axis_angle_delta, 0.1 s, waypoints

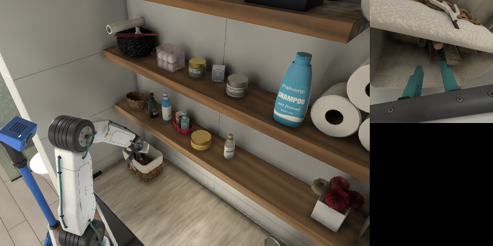R 666 314 128, 37 36 -86, -69 72 1, 33. Camera 261 -733 1137, 44 67 -59, 83 -56 -2

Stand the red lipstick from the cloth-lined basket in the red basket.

position: 0.3 0.3 -0.2; rotation: -0.05 0.35 -0.94 3.2; gripper: 3.0
